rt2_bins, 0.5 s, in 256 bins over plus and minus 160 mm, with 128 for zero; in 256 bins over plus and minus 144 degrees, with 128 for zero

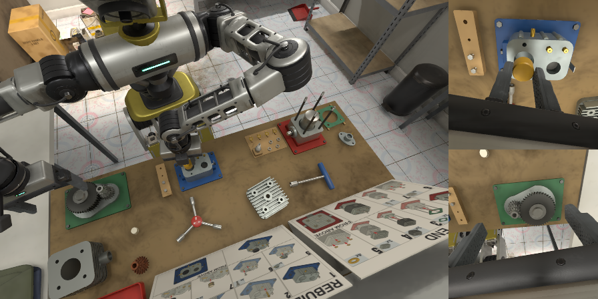R 283 -349 225, 0 0 -100, 0 -100 0, 110. L 287 -30 105, 0 0 -100, 32 95 0, 29. Base. Camera 590 -49 736, -40 21 -89, 47 88 -1

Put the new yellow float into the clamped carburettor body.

0 128 128 128 128 128 128 0 128 128 121 128 128 128 197 128 128 128
